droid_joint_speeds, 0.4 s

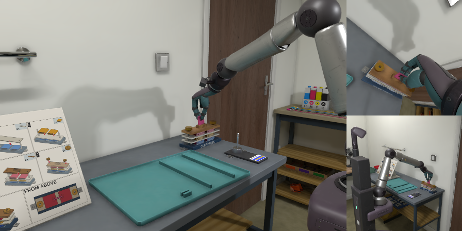R joints -12 25 -23 90 18 26 -20, 650 -51 119, 7 -11 -99, 100 -1 7, 0, tips 15 40 124, 24 54 125, 6 54 125, -10 43 56, -22 42 51. Torso joints 409. Base. Camera -50 785 355, 70 -68 -21, -70 -72 0

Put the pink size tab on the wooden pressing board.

[0.35, 0.01, 0.30, 0.01, 0.35, 0.03, -0.29, 1.00, 0.000, 0.000, 0.000, 0.000, 0.000, 0.000, 0.000, 0.000, 0.000, 0.000, 0.000, 0.000, 0.000, 0.000, 0.000, 0.000, 0.000, 0.000, 0.000]
